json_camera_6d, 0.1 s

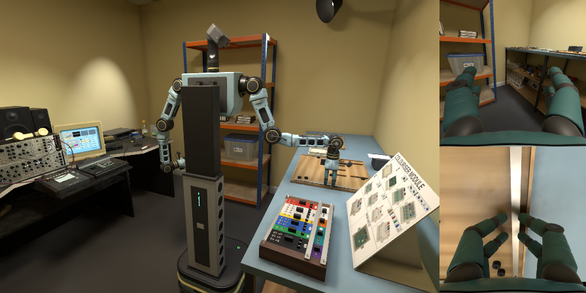R 579 188 1175, 1 96 28, -44 26 -86, 16, tips 19 -16 131, 19 16 131, -19 16 131, -19 -16 131. L -188 93 1653, 85 -25 46, 51 20 -84, 112, tips 19 66 131, 19 -66 131, -19 -66 131, -19 66 131. Base. Camera 1401, -2 -96 -28
{"right": {"position": [0.579, 0.188, 1.175], "rotation": [0.897, 0.111, -0.427, -0.441, 0.256, -0.860], "gripper": 0.016, "thumb": [0.019, -0.016, 0.131], "index": [0.019, 0.016, 0.131], "middle": [-0.019, 0.016, 0.131], "ring": [-0.019, -0.016, 0.131]}, "left": {"position": [-0.188, 0.093, 1.653], "rotation": [-0.120, -0.947, -0.298, 0.507, 0.199, -0.839], "gripper": 0.112, "thumb": [0.019, 0.066, 0.131], "index": [0.019, -0.066, 0.131], "middle": [-0.019, -0.066, 0.131], "ring": [-0.019, 0.066, 0.131]}, "base": [0.000, 0.000, 0.000]}

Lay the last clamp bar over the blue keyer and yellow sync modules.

{"right": {"position": [0.581, 0.188, 1.179], "rotation": [0.897, 0.110, -0.428, -0.441, 0.257, -0.860], "gripper": 0.016, "thumb": [0.019, -0.016, 0.131], "index": [0.019, 0.016, 0.131], "middle": [-0.019, 0.016, 0.131], "ring": [-0.019, -0.016, 0.131]}, "left": {"position": [-0.188, 0.093, 1.652], "rotation": [-0.121, -0.947, -0.298, 0.507, 0.199, -0.839], "gripper": 0.112, "thumb": [0.019, 0.066, 0.131], "index": [0.019, -0.066, 0.131], "middle": [-0.019, -0.066, 0.131], "ring": [-0.019, 0.066, 0.131]}, "base": [0.000, 0.000, 0.000]}
